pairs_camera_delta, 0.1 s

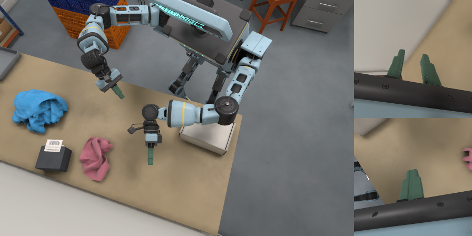R -267 -105 1017, 42 68 60, -67 68 -30, 0. L -114 183 909, -3 100 6, -16 -7 98, 32. Base. Camera 1848, 1 -40 -92

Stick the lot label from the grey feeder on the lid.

R: position x=-1 y=+0 z=+0 rotation rx=-0.1 ry=+0.1 rz=-0.1 grip=+1 | L: position x=-1 y=-1 z=+0 rotation rx=-0.1 ry=+0.0 rz=+0.0 | base forward=+35 left=-34 turn_left=-5.0
